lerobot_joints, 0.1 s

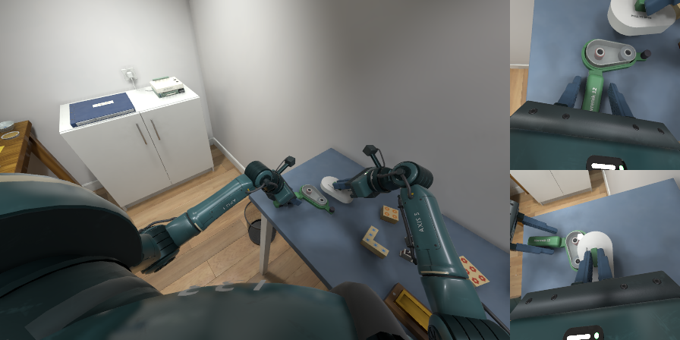R joints 39 4 -21 72 -135 75 -42, 603 -29 930, 32 60 -74, 88 -47 0, 11. L joints 21 19 -28 95 -144 65 -13, 537 100 873, 49 -43 -76, -66 -76 0, 50. Torso joints 467. Base. Camera 103 36 1399, 65 32 -69, 44 -90 0
{"right_j1.pos": 39.0, "right_j2.pos": 4.3, "right_j3.pos": -21.2, "right_j4.pos": 71.7, "right_j5.pos": -134.6, "right_j6.pos": 74.8, "right_j7.pos": -42.1, "right_grip.pos": 10, "left_j1.pos": 21.0, "left_j2.pos": 19.2, "left_j3.pos": -27.6, "left_j4.pos": 95.3, "left_j5.pos": -144.3, "left_j6.pos": 65.1, "left_j7.pos": -13.0, "left_grip.pos": 46, "t1.pos": 466.8, "forward.pos": 0.0, "left.pos": 0.0, "turn_left.pos": 0.0}

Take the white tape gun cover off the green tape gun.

{"right_j1.pos": 39.3, "right_j2.pos": 6.3, "right_j3.pos": -19.3, "right_j4.pos": 66.9, "right_j5.pos": -132.1, "right_j6.pos": 73.0, "right_j7.pos": -47.9, "right_grip.pos": 0, "left_j1.pos": 22.1, "left_j2.pos": 20.1, "left_j3.pos": -26.8, "left_j4.pos": 99.5, "left_j5.pos": -143.8, "left_j6.pos": 69.5, "left_j7.pos": -10.8, "left_grip.pos": 57, "t1.pos": 467.2, "forward.pos": -0.1, "left.pos": 0.1, "turn_left.pos": 0.0}
